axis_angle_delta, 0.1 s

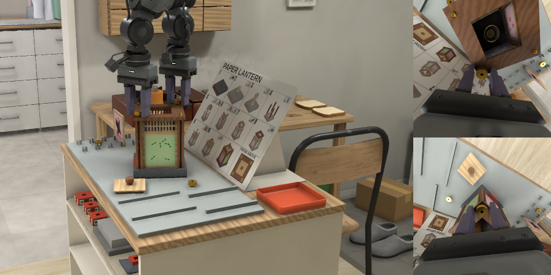R 307 6 958, 0 0 -100, -59 81 0, 35. L 448 73 957, 0 0 -100, -59 81 0, 35. Base. Camera -182 -1397 1362, 42 85 -31, 90 -44 2

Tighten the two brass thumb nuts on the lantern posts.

right position: 0.0 0.0 0.0; rotation: 0.00 0.00 1.00 1.5
left position: 0.0 0.0 0.0; rotation: 0.00 0.00 1.00 1.5
base: 0.0 0.0 0.0
